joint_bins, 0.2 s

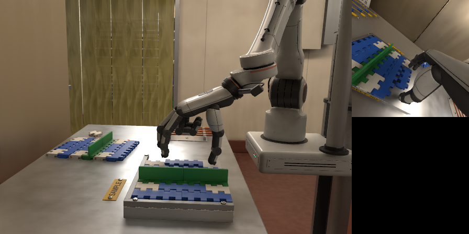R joints -63 6 125 -78 53 95, 418 388 58, 15 -1 -99, 99 1 15, 104, tips 22 4 176, 34 129 178, 9 129 178, -14 57 94, -30 56 84. Torso joints 452. Base. Camera 420 1213 315, 4 -98 -19, -100 -5 2

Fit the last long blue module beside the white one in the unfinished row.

125 111 144 140 128 121 195 128 128 128 128 128 128 128 128 128 128 128 128 128 128 128 128 128 128 128
